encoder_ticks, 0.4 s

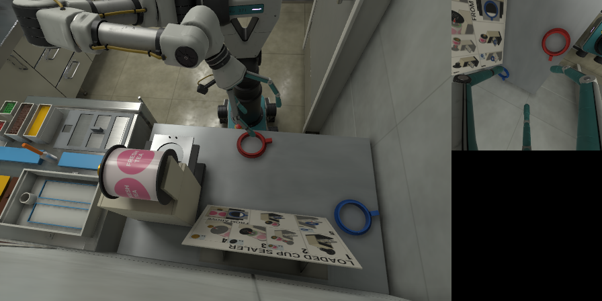R joints 131 46 -102 128 -75 56 97, 411 29 274, 24 46 -86, -96 27 -12, 119, tips 0 -66 200, 57 33 200, -57 33 199. Torso joints 248. Base. Camera 801 -5 887, -41 -9 -91, -2 100 -9
3536,2566,886,3508,1194,2687,3149,119,0,-66,200,57,33,200,-57,33,199,248,0,0,2048

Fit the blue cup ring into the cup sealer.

3587,2355,874,3491,1070,2696,3241,119,0,-66,200,57,33,200,-57,33,199,249,0,0,2048
